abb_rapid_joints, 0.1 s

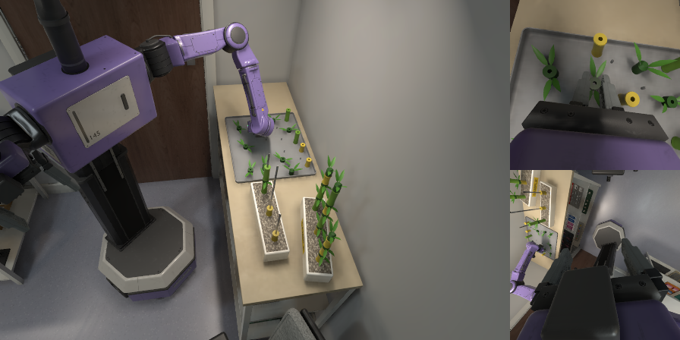R joints 154 68 67 103 -3 -131 101, 401 -292 526, 14 26 -96, -17 -94 -28, 94. L joints 107 69 22 98 -78 -97 16, 286 562 23, -47 53 -71, 75 66 0, 22. Torso joints 833. Base. Camera 856 -340 1014, -33 54 -77, 81 59 6
T_ROB_R: MoveAbsJ [153.8,68.2,67.3,103.3,-3.0,-131.4,100.8], vmax, fine, tool0;
T_ROB_R: g_MoveTo 94.0;
T_ROB_L: MoveAbsJ [106.9,69.4,22.3,98.2,-77.5,-97.2,15.6], vmax, fine, tool0;
T_ROB_L: g_MoveTo 22.0;
Set_torso [833.0];
Set_base [0.0,0.0,0.0];

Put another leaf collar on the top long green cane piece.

T_ROB_L: MoveAbsJ [107.8,69.9,22.0,98.6,-77.4,-97.9,15.7], vmax, fine, tool0;
T_ROB_L: g_MoveTo 16.1;
Set_base [0.2,0.0,0.0];
